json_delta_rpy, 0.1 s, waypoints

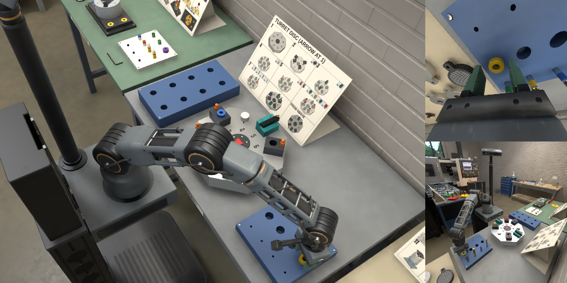R 390 -479 67, 0 0 -100, 25 97 0, 47. Base. Camera -91 -718 1153, 34 52 -78, 85 -52 2

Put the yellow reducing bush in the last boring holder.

{"arm": {"position": {"x": 0.6, "y": 0.8, "z": -7.6}, "rotation": {"roll": -0.1, "pitch": 0.1, "yaw": -0.8}}}
